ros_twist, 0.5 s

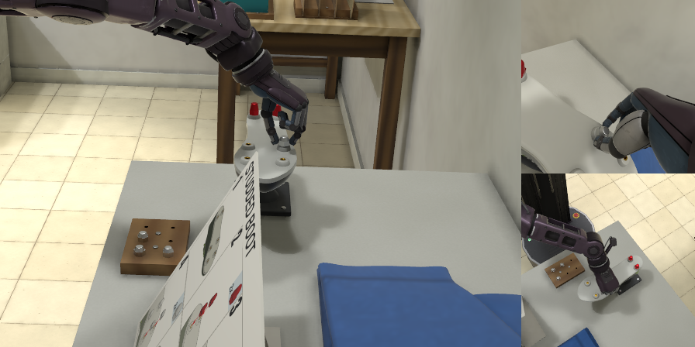R 641 -88 969, 0 -1 -100, 100 0 0, 7, tips 13 26 104, 13 53 105, 6 37 60, -8 33 54, -18 33 48. Base. Camera 583 -1344 1499, 2 90 -43, 100 0 4

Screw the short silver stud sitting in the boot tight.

twist: {linear: {x: 0.001, y: 0.001, z: -0.001}, angular: {x: 0.00, y: 0.00, z: 0.00}}
gripper: {position: 0.002}
thumb: {thumb_x: -0.027, thumb_y: 0.012, thumb_z: -0.001}
index: {index_x: 0.024, index_y: -0.013, index_z: -0.001}
middle: {middle_x: 0.000, middle_y: 0.000, middle_z: 0.000}
ring: {ring_x: 0.000, ring_y: 0.000, ring_z: 0.000}
little: {little_x: 0.000, little_y: 0.000, little_z: 0.000}
cmd_vel: {linear: {x: 0.000, y: 0.000}, angular: {z: 0.000}}
